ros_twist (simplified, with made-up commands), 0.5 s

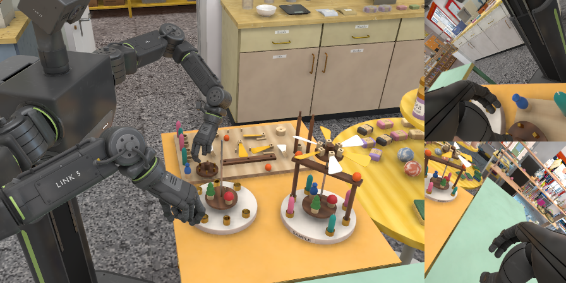R 454 -250 335, 0 0 -100, 99 17 0, 30, tips 12 18 104, 20 61 105, 6 60 105, -8 34 55, -18 33 50. L 337 273 103, 0 0 -100, 28 96 0, 41, tips 13 -12 105, 20 -66 106, 6 -66 106, -9 -33 56, -18 -33 50. Base. Camera 668 -802 909, -22 80 -56, 97 26 -1

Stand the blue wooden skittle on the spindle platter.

right_twist: {linear: {x: 0.001, y: -0.001, z: 0.000}, angular: {x: 0.00, y: 0.00, z: 0.00}}
right_gripper: {position: 0.030}
right_thumb: {thumb_x: 0.000, thumb_y: 0.000, thumb_z: 0.000}
right_index: {index_x: 0.000, index_y: 0.000, index_z: 0.000}
right_middle: {middle_x: 0.000, middle_y: 0.000, middle_z: 0.000}
right_ring: {ring_x: 0.000, ring_y: 0.000, ring_z: 0.000}
right_little: {little_x: 0.000, little_y: 0.000, little_z: 0.000}
left_twist: {linear: {x: -0.046, y: -0.024, z: -0.014}, angular: {x: 0.00, y: -0.01, z: -0.03}}
left_gripper: {position: 0.042}
left_thumb: {thumb_x: 0.000, thumb_y: 0.000, thumb_z: 0.000}
left_index: {index_x: 0.000, index_y: 0.000, index_z: 0.000}
left_middle: {middle_x: 0.000, middle_y: 0.000, middle_z: 0.000}
left_ring: {ring_x: 0.000, ring_y: 0.000, ring_z: 0.000}
left_little: {little_x: 0.000, little_y: 0.000, little_z: 0.000}
cmd_vel: {linear: {x: 0.000, y: 0.000}, angular: {z: 0.000}}
